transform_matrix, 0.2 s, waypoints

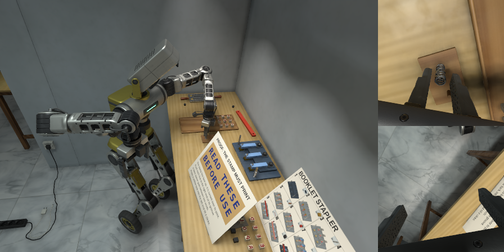R 318 -341 328, 0 0 -100, 0 100 0, 110. L 315 275 55, 0 0 -100, -17 99 0, 29. Base. Camera 792 -755 1009, -40 67 -63, 85 53 4
right matrix: -1.000 -0.001 0.000 0.318 -0.001 1.000 0.001 -0.341 0.000 0.001 -1.000 0.328; gripper: 0.110
left matrix: -0.985 -0.171 -0.002 0.315 -0.171 0.985 0.000 0.275 0.002 0.001 -1.000 0.055; gripper: 0.029
base: 0.000 0.000 0.000

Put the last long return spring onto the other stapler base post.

right matrix: -1.000 -0.001 0.000 0.319 -0.001 1.000 0.001 -0.340 0.000 0.001 -1.000 0.328
left matrix: -0.983 -0.182 -0.001 0.314 -0.182 0.983 0.002 0.275 0.000 0.002 -1.000 0.049
